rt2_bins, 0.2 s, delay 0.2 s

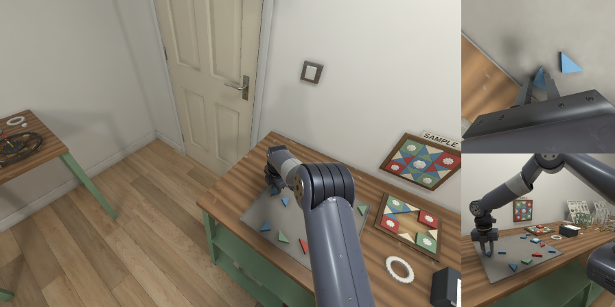R 544 406 28, 12 -5 -99, -42 -91 0, 27. Base. Camera 4 208 771, 55 46 -70, 65 -76 0

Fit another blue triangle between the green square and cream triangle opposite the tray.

0 128 126 138 128 128 128 204 128 128 128
